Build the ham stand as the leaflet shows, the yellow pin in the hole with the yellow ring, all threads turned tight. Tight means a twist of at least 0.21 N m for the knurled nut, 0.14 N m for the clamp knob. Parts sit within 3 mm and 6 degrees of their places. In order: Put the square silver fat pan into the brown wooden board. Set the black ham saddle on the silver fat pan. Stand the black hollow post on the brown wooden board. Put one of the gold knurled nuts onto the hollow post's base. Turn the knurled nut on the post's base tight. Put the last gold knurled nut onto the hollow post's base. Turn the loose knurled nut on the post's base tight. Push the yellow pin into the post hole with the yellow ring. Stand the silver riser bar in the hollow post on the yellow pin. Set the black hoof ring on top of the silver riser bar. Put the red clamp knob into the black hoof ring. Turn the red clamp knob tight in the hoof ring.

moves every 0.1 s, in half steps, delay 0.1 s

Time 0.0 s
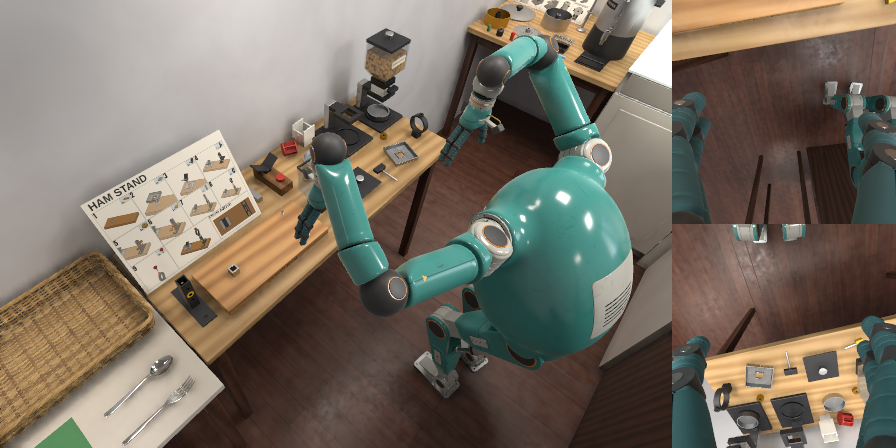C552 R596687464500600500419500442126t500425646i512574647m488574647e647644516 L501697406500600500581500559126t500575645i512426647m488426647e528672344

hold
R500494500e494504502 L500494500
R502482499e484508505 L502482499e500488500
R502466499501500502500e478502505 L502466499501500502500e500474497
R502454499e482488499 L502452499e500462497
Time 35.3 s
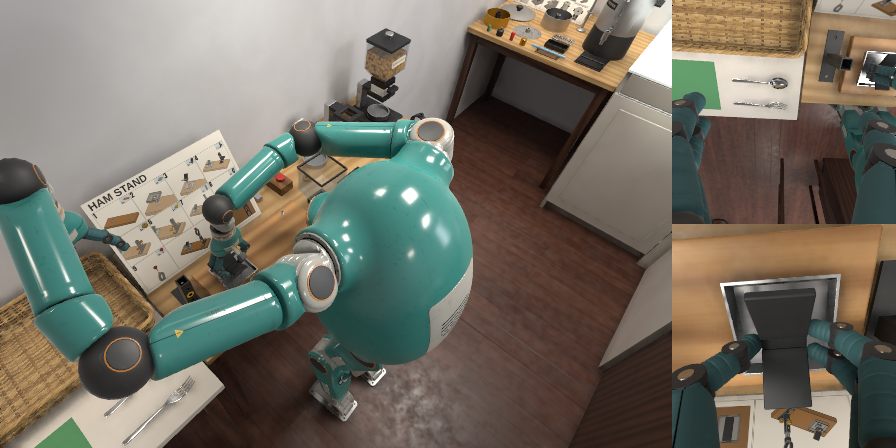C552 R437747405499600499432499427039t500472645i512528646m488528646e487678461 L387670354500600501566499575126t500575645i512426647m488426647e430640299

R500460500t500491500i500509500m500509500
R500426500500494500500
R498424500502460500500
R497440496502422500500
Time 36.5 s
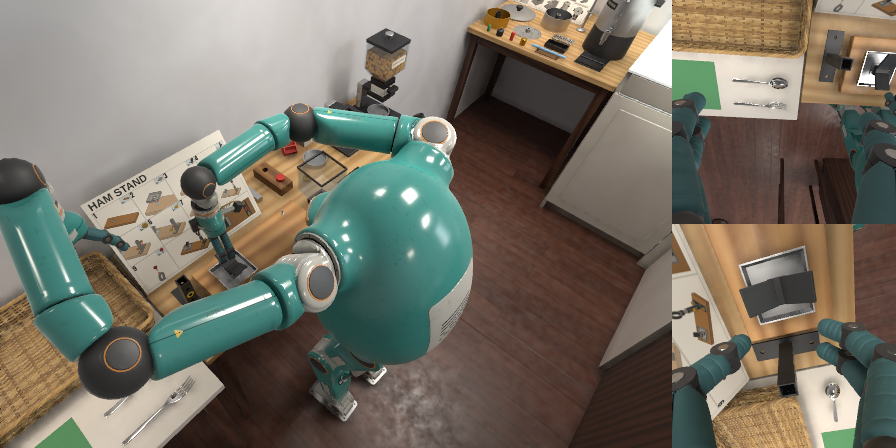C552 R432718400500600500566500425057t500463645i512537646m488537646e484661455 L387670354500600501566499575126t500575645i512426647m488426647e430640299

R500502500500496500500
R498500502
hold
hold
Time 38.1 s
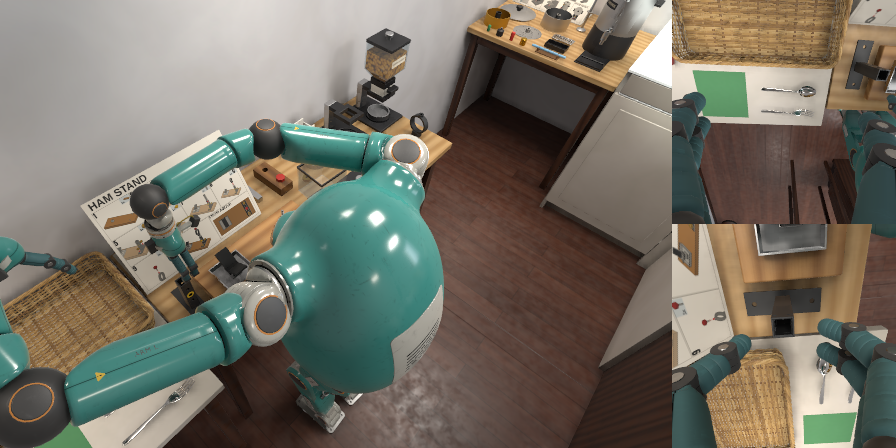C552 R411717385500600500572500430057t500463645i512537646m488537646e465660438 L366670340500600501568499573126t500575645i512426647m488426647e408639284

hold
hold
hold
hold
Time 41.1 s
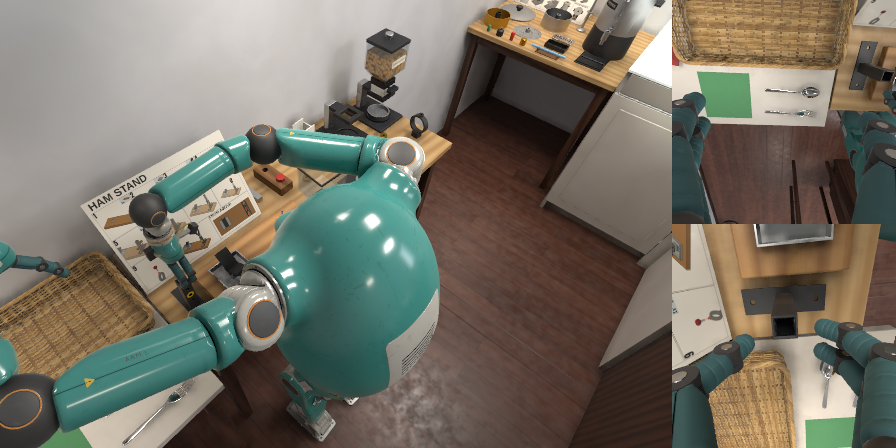C552 R410723385500600500571500430050t500466645i512533646m488533646e463664437 L364670339500600500568499573126t500575645i512426647m488426647e406639282

Rt500502500i500498500m500498500
R500500500t500505500i500496500m500496500
Rt500499501i500501501m500500501
R500504500i500500501
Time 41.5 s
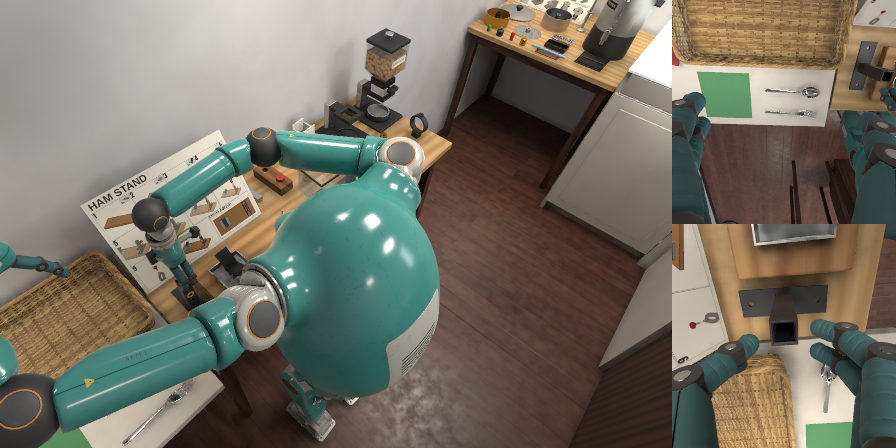C552 R410726384500600500571500430043t500470645i512530646m488530646e463666437 L364670339500600501568499573126t500575645i512426647m488426647e406639282

R500522500t500498500
R498540499501498503500
R498540499
R500530500500500500500m500499500
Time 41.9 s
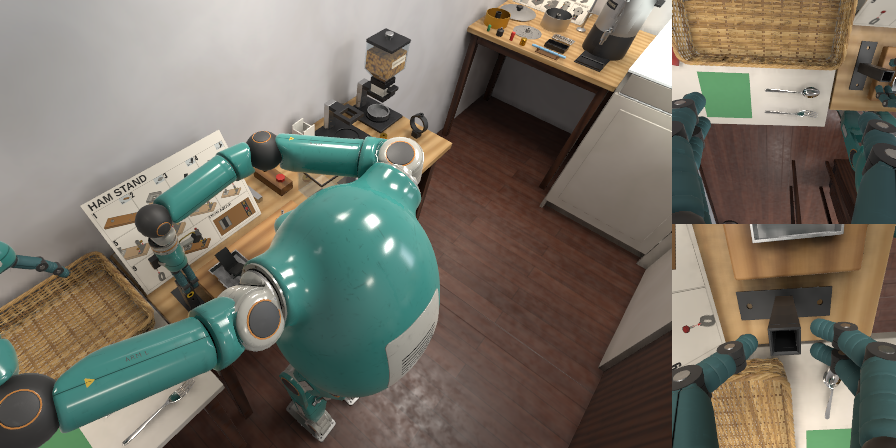C552 R410732384499600500572501431046t500468645i512530647m488531647e463668437 L364670339500600500568499573126t500575645i512426647m488426647e406639282

R500516500
hold
R500500500
hold
Rt500504500i500495499m500495499
Rt500505500i500494499
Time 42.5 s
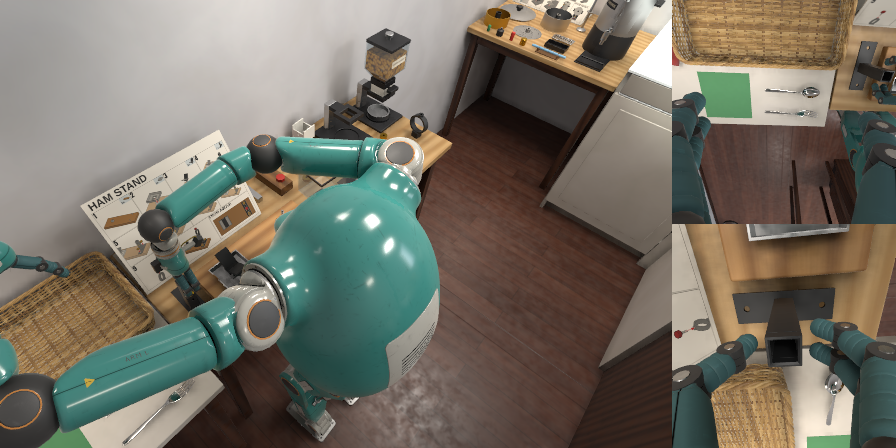C552 R410735384500600500572500430045t500468645i512530647m488530647e463671437 L364670339500600501568499573126t500575645i512426647m488426647e406639282

Rt500505500i500494500m500495500
Rt500505500i500495500m500496500
Rt500505500i500495500m500496500
Rt500505500i500495500m500495500
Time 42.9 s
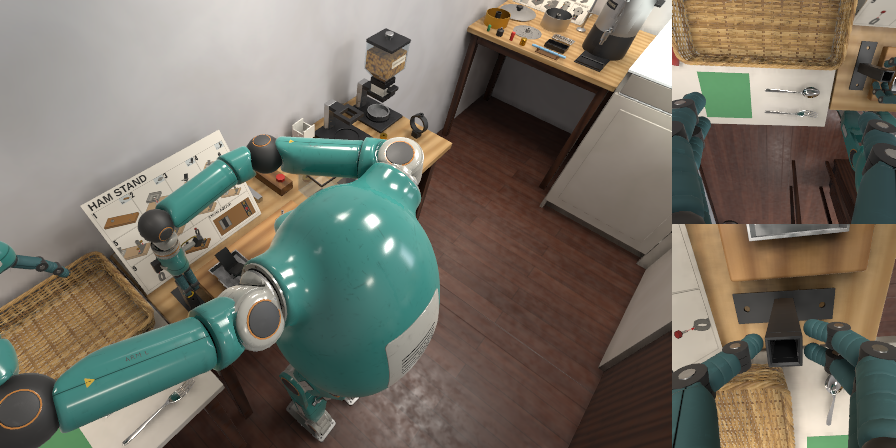C552 R410735384500600500572500430032t500475645i512523647m488524646e463671437 L364670339500600500568499573126t500575645i512426647m488426647e406639282

Rt500505500i500495500m500496500
Rt500505500i500499500m500496500
Rt500504499i500496499m500497499
Rt500514495i500488496m500489497
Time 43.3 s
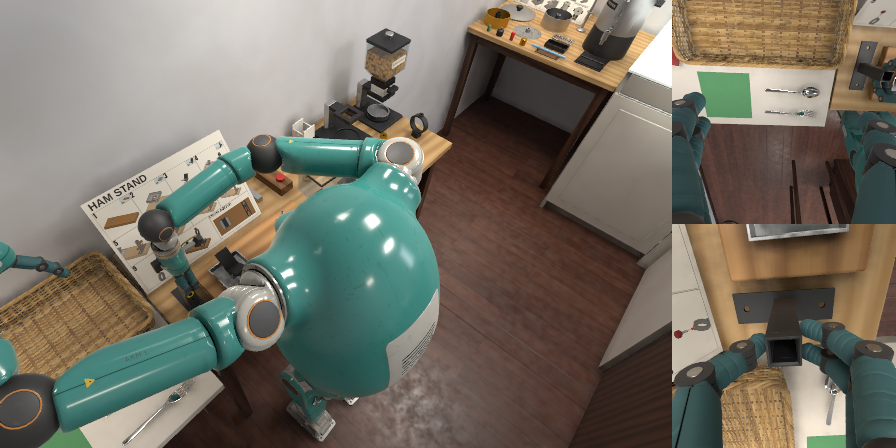C552 R410735384500600500572500430024t500480645i512520647m488521646e463671437 L364670339500600500568499573126t500575645i512426647m488426647e406639282

Rt500523489i500480492m500482493
Rt500526487i500478491m500479492
Rt500526487i500477491m500479492
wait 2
R501462503
R505426508
R519406527e507444539
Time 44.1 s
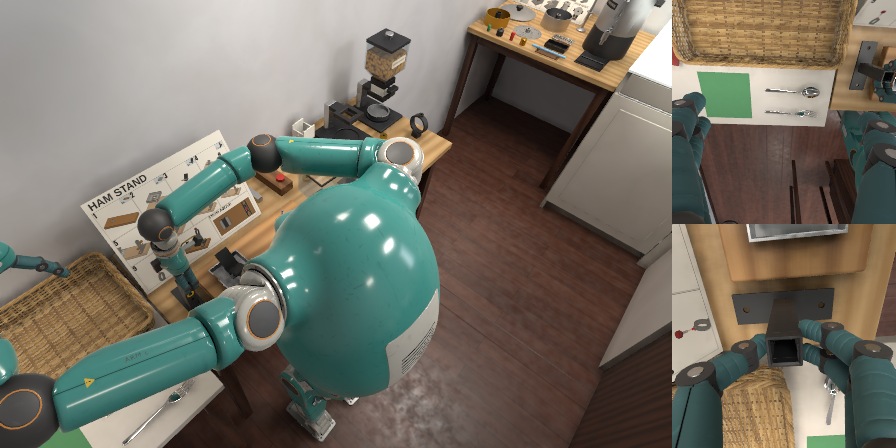C552 R410732384500600500572500430022t500481645i512519646m488520646e463670437 L364670339500600500568499573126t500575645i512426647m488426647e406639283

R537402547500498500500e517444566
R549404566e527450581
R553414575e535458583
R555418576e542460578
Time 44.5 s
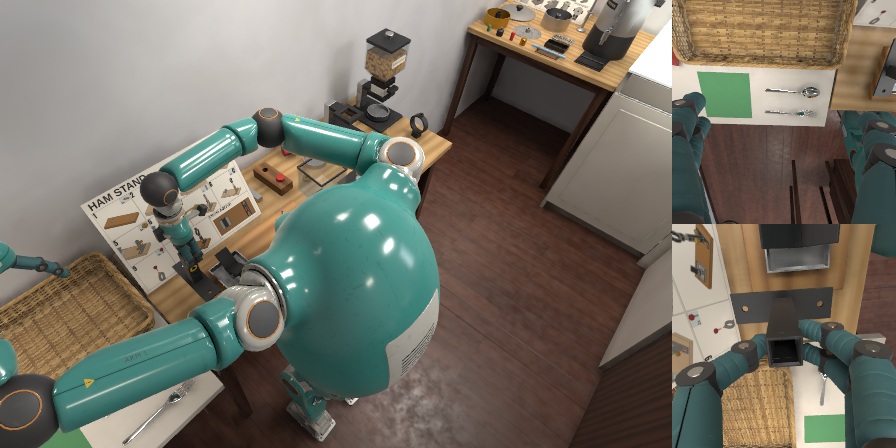C552 R417712394499600500572501431022t500481645i512520646m488520646e467658450 L364670339500600500568499573126t500575645i512426647m488426647e406640283

R555418576e545462573
R555420576501498498500e552452570
R555422576e559438565
R556418575499498497500e568430558
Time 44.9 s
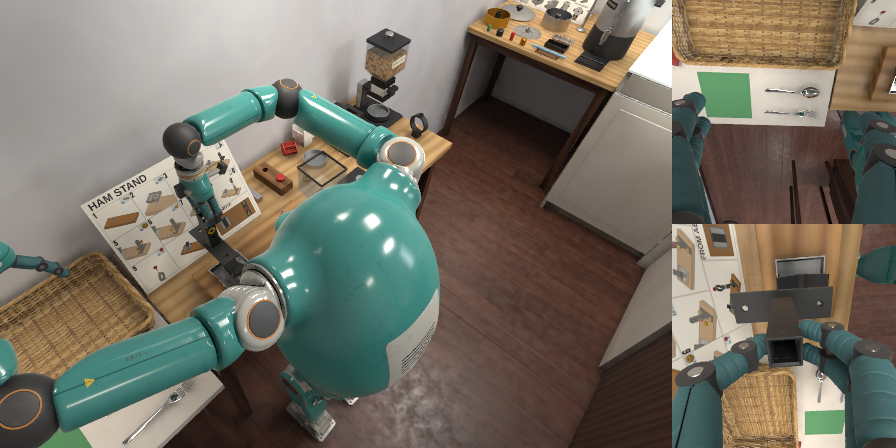C552 R429695411499600500573501431022t500481645i512520646m488520646e477649467 L364670339500600500568499573126t500575645i512426647m488426647e406639282

R550422569e569432548
R531452542e544458528
R511484513e514486508
hold
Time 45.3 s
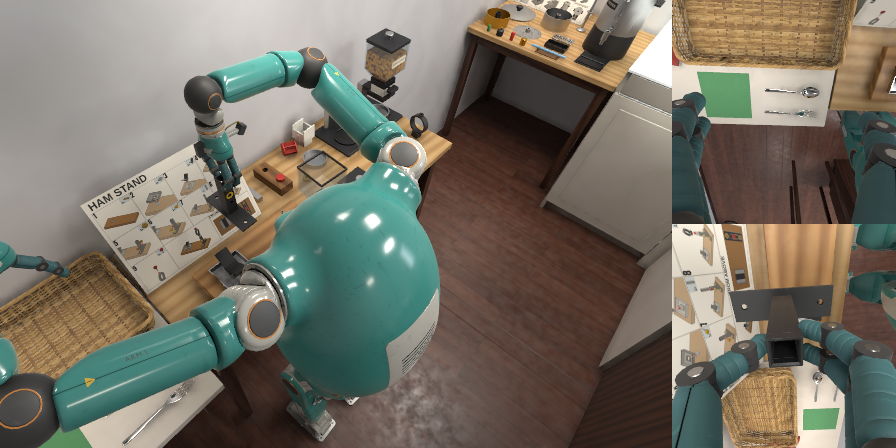C552 R439680424499600500573500432022t500481645i512520646m488520646e490637477 L364669339500600501568499573126t500575645i512426647m488426647e406639282

hold
R500498500
hold
hold
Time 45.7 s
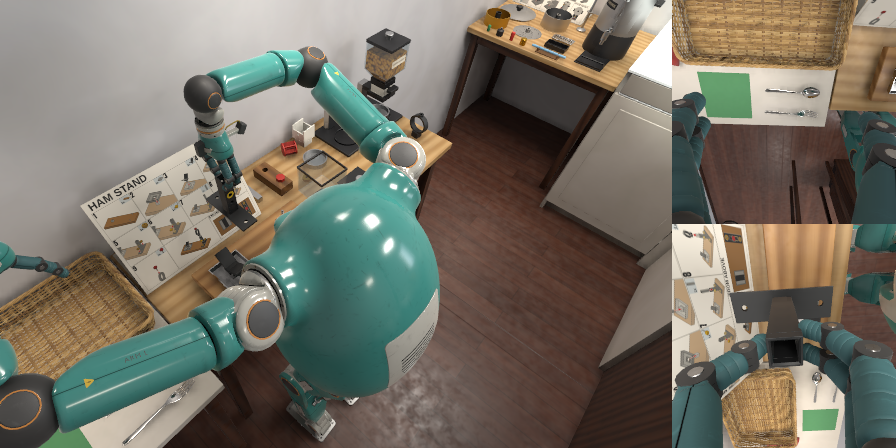C552 R439680424500600500573500432022t500481645i512520647m488520646e490637477 L364670338500600501568499573126t500575645i512426647m488426647e406639282

hold
R500498500
hold
hold
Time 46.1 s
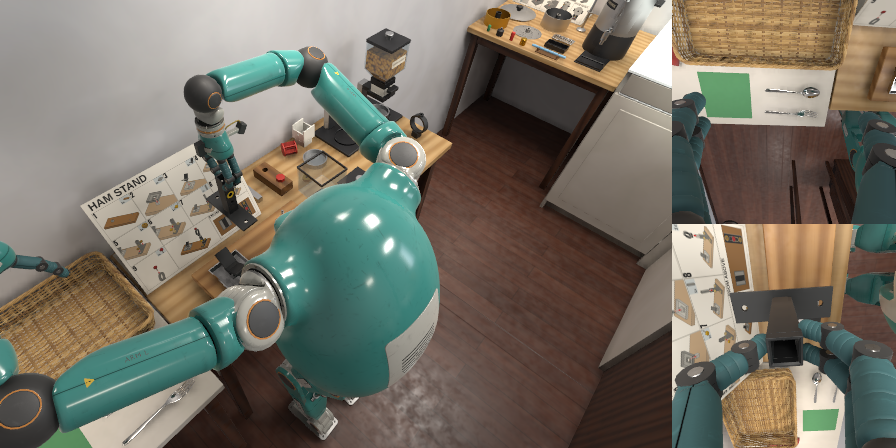C552 R439680424500600500573500432022t500481645i512520647m488520646e490637477 L364670339500600500568499573126t500575645i512426647m488426647e406639282

B499498500
B496494500
B492488500
B488482500
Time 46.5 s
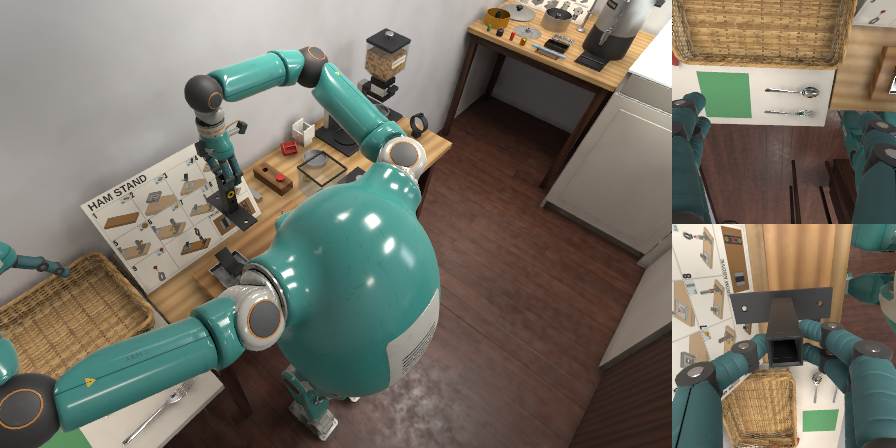C552 R440680425501600500573499432022t500481645i512520647m488520646e491637477 L365670339501600501568499573126t500575645i512426647m488426647e407639283

R506496501 B485476500
B482472499
B480469499
B478466500
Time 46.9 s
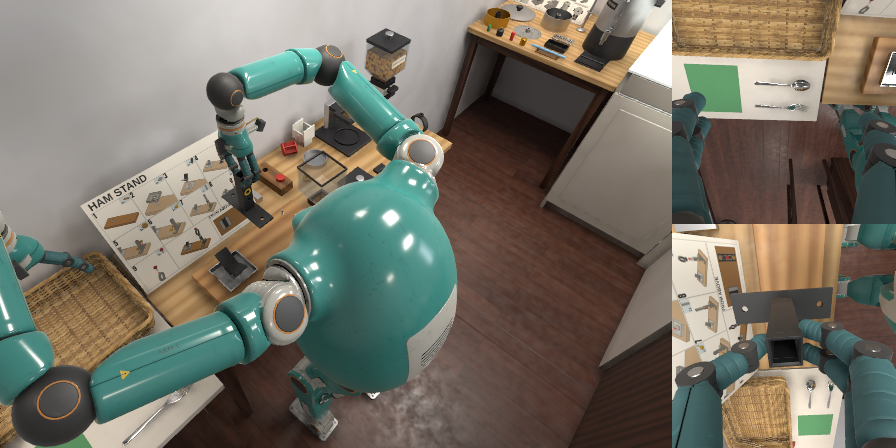C552 R451680427500600500573500432022t500481645i512520647m488520646e502637480 L376670342500600501568499573126t500575645i512426647m488426647e418639286

Rt500525488m500478491 B478465500
B478465500
B478467500
B480470500
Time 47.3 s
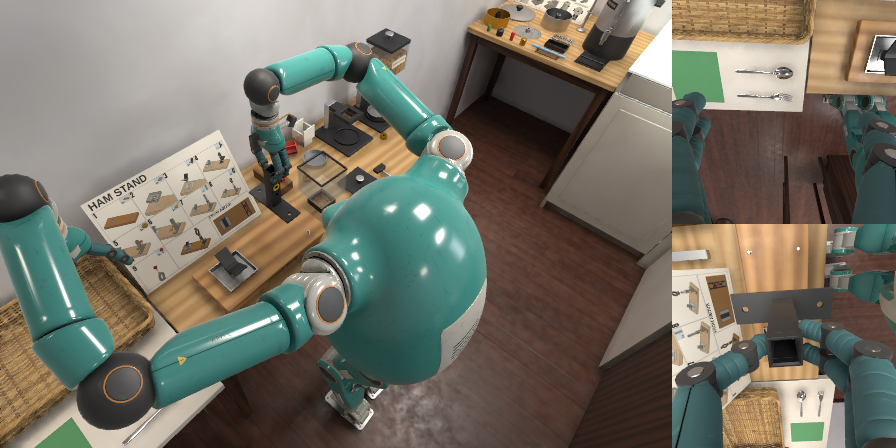C552 R469680432500600500573500432022t500481645i512520647m488520646e520637484 L394669346500600500568499573126t500575645i512426647m488426647e435639290

B483473499
B486477499
B489483500
B493490500
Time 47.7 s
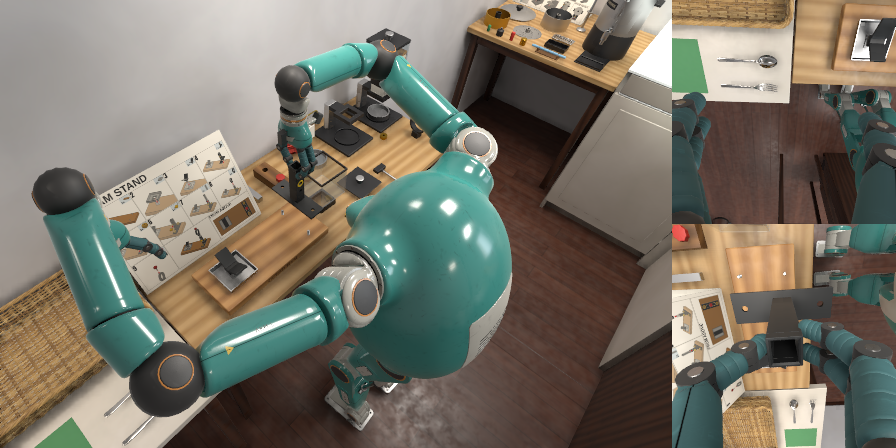C552 R483680435500600500573500432022t500481645i512520647m488520646e534637488 L408669350500600500568500573126t500575645i512426647m488426647e449639294

B497496500
hold
hold
hold
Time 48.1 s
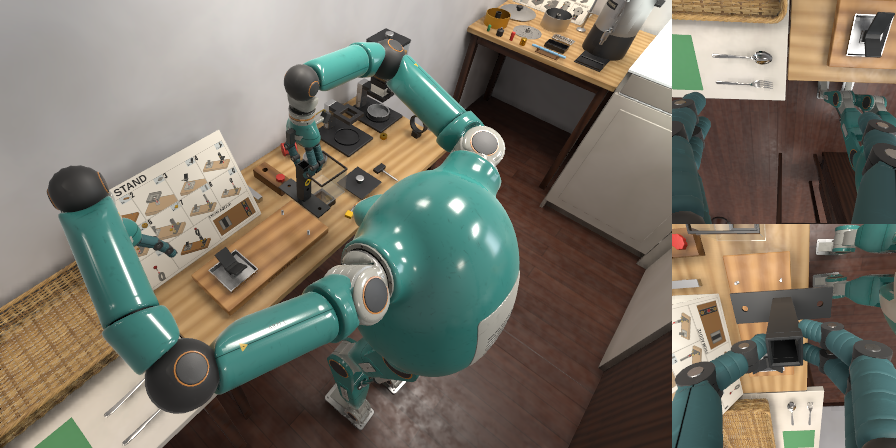C552 R486680436500600500573500432022t500481645i512520647m488520646e537637489 L411670350500600500568500573126t500575645i512426647m488426647e453639294

hold
hold
hold
hold
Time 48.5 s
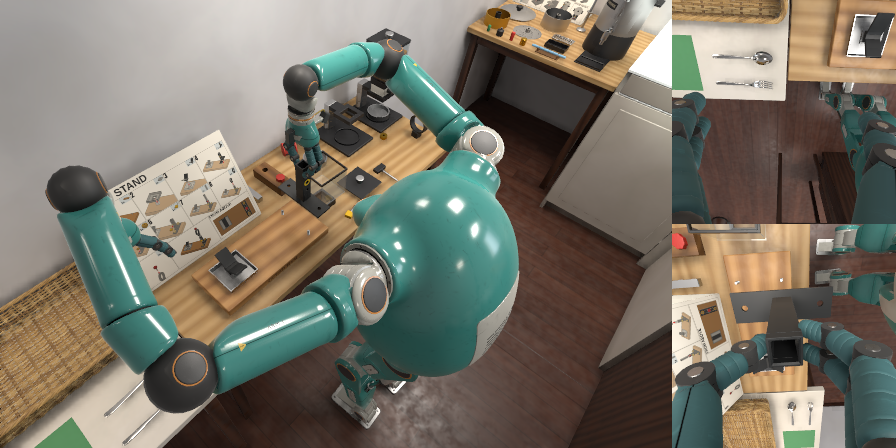C552 R486680436500600500573500432022t500481645i512520647m488520646e537637489 L411670351500600501568499573126t500575645i512426647m488426647e452639294

R486530513
R470566524
R459592534
R455600537
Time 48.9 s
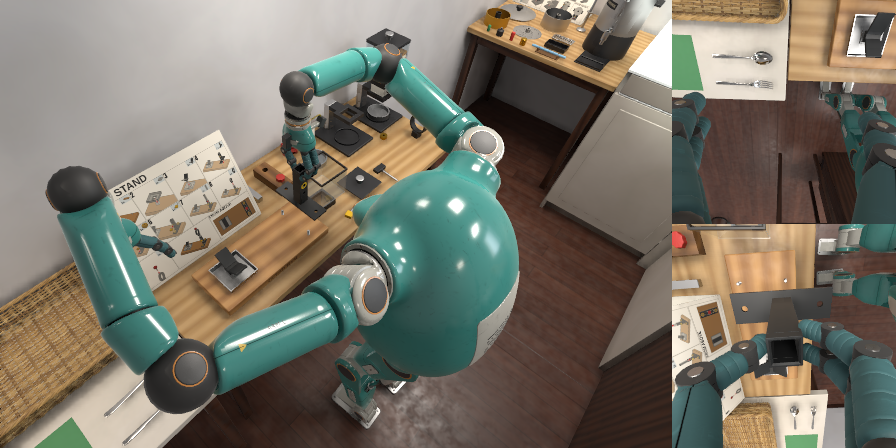C552 R482690439501600500573499432022t500481645i512520647m488520646e535645490 L411670351500600500568499573126t500575645i512426647m488426647e452639294

R460606532e491558507
R470600524e494552503
R480580514e496542502
R493558505e499530502
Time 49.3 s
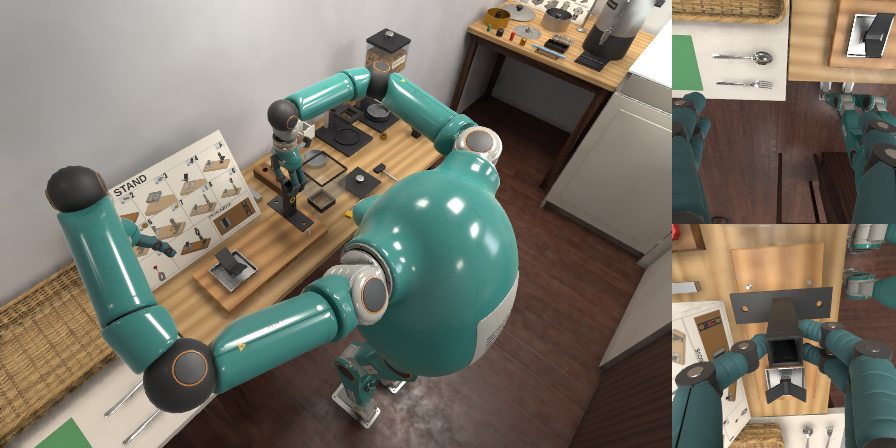C552 R474712446501600500573499432022t500481645i512519647m488520646e534657491 L411670351500600501568499573126t500575645i512426647m488426647e452639294

R499530502
R500506500
hold
hold
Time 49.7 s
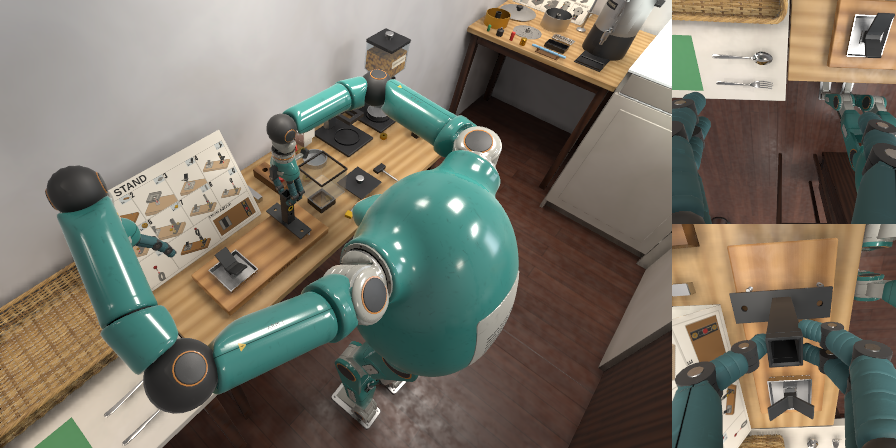C552 R474718446500600500573500432022t500481645i512519647m488520646e534659491 L411670351500600501568499573126t500575645i512426647m488426647e452639294

hold
hold
R499496497
hold
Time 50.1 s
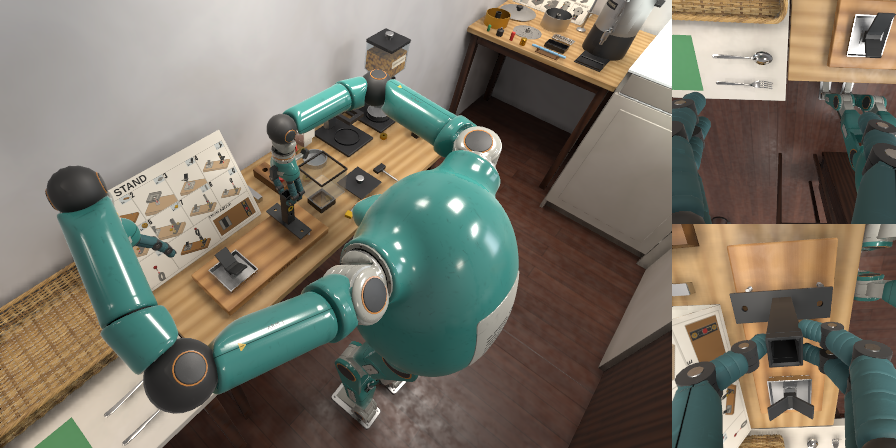C552 R474718446500600500573500432022t500481645i512519647m488520646e534659491 L411670351500600500568499573126t500575645i512426647m488426647e452639294

R498496499
R500496500
hold
hold
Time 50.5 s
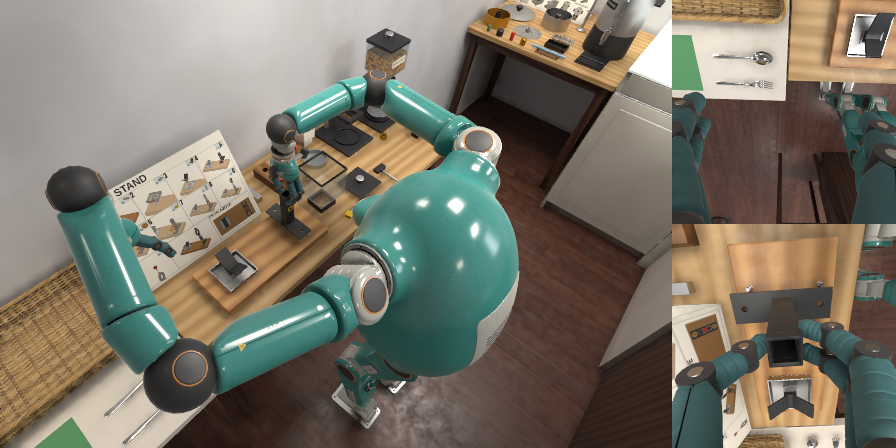C552 R473718446500600500573500432022t500481645i512519647m488520646e533659491 L411670351500600500568499573126t500575645i512426647m488426647e452639294

R503498502
R508500507
R513502510
R516504512
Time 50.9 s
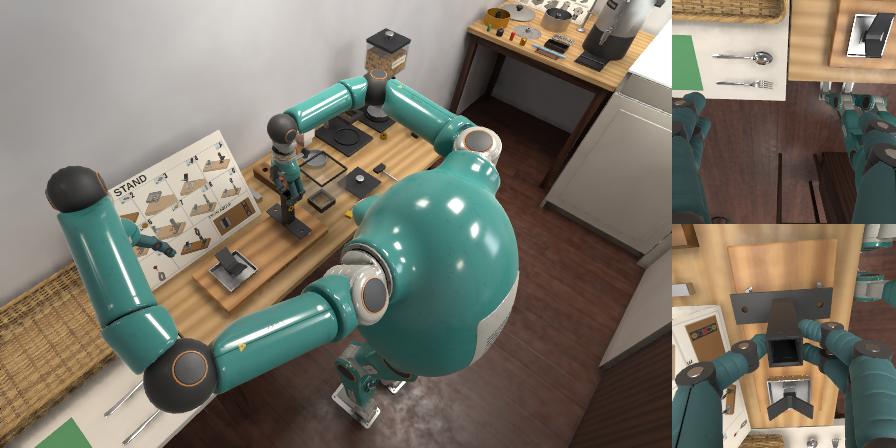C552 R475719447500600500573500432022t500481645i512519647m488520646e535659492 L411670351500600500568499573126t500575645i512426647m488426647e452639294

R516504512
R517502510
R511500509
R507500504
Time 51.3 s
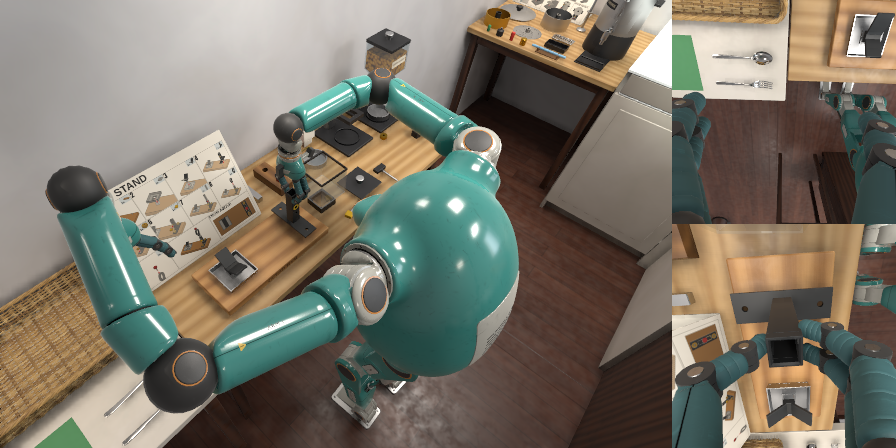C552 R478720449500600500573500432022t500481645i512519647m488520646e537660494 L411670351500600500568499573126t500575645i512426647m488426647e452639294

hold
R502498501
hold
hold
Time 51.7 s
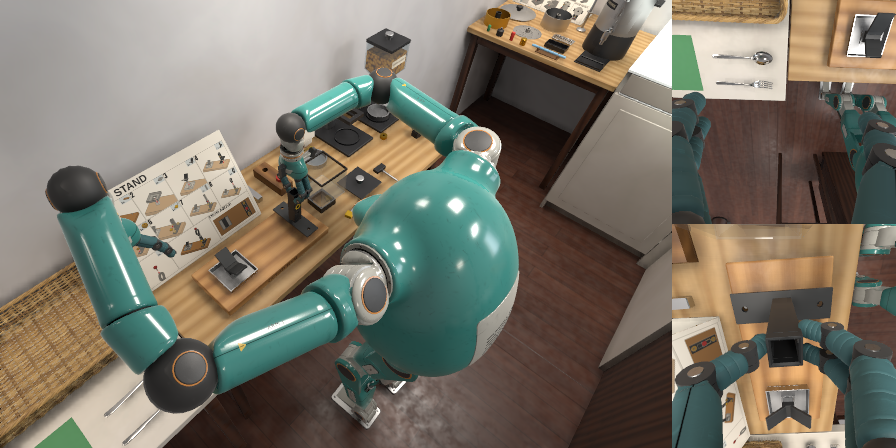C552 R479720450500600500573500432022t500481645i512519647m488520646e538660495 L411670351500600500568499573126t500575645i512426647m488426647e452639294

R500504500
R498510499
R498514499
R500512500
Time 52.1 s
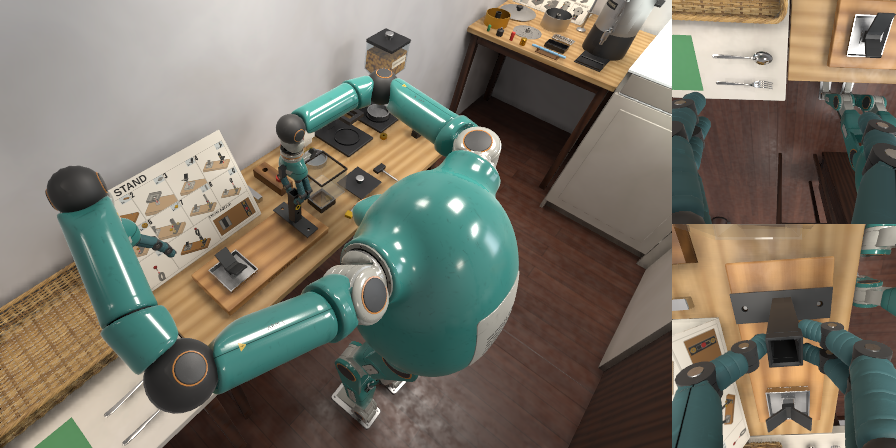C552 R479721450500600500573500432022t500481645i512520647m488520646e538661495 L411670351500600500568499573126t500575645i512426647m488426647e452639294

R503508499
hold
R500498500
hold
